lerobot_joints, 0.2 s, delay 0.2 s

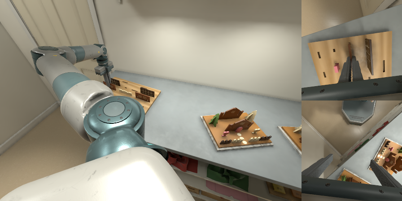R joints 104 17 -84 89 -77 100 -106, 601 -25 300, 0 0 -100, 0 100 0, 128. L joints 87 120 -103 68 -82 76 80, 62 907 52, 0 -1 -100, 73 68 -1, 5. Torso joints 754. Base. Head 69 43. Camera 83 81 605, 26 68 -68, 93 -36 0
{"right_j1.pos": 104.0, "right_j2.pos": 17.3, "right_j3.pos": -84.1, "right_j4.pos": 89.3, "right_j5.pos": -76.6, "right_j6.pos": 100.0, "right_j7.pos": -106.1, "right_grip.pos": 100, "left_j1.pos": 86.9, "left_j2.pos": 119.7, "left_j3.pos": -103.3, "left_j4.pos": 68.3, "left_j5.pos": -82.1, "left_j6.pos": 75.9, "left_j7.pos": 80.2, "left_grip.pos": 4, "t1.pos": 754.1, "forward.pos": 0.0, "left.pos": 0.0, "turn_left.pos": 0.0, "pan.pos": 69.0, "tilt.pos": 43.0}

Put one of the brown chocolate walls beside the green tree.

{"right_j1.pos": 104.0, "right_j2.pos": 17.4, "right_j3.pos": -84.1, "right_j4.pos": 89.3, "right_j5.pos": -76.6, "right_j6.pos": 100.0, "right_j7.pos": -106.1, "right_grip.pos": 100, "left_j1.pos": 85.6, "left_j2.pos": 120.1, "left_j3.pos": -101.2, "left_j4.pos": 68.9, "left_j5.pos": -82.0, "left_j6.pos": 77.1, "left_j7.pos": 80.4, "left_grip.pos": 0, "t1.pos": 754.2, "forward.pos": 0.1, "left.pos": -0.1, "turn_left.pos": 0.0, "pan.pos": 69.0, "tilt.pos": 43.0}
